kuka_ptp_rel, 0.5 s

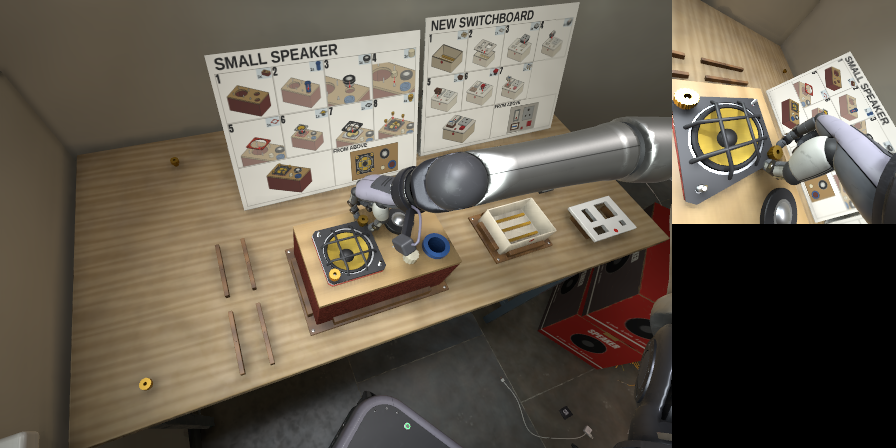R joints 152 83 19 131 -124 -58 63, 435 -258 144, -2 0 -100, 99 -12 -2, 12, tips 14 22 104, 13 56 106, 6 37 56, -8 35 50. Torso joints 802. Base. Camera 338 49 630, 23 -47 -85, -82 -56 9

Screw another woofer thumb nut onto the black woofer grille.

PTP_REL {A1 -9.71, A2 -7.23, A3 6.66, A4 -18.43, A5 55.99, A6 7.46, A7 -86.75}
GRIP(12.0)
SET_middle({middle_x -0.5, middle_y -0.3, middle_z 3.3})
SET_ring({ring_x 0.1, ring_y -0.5, ring_z 3.3})
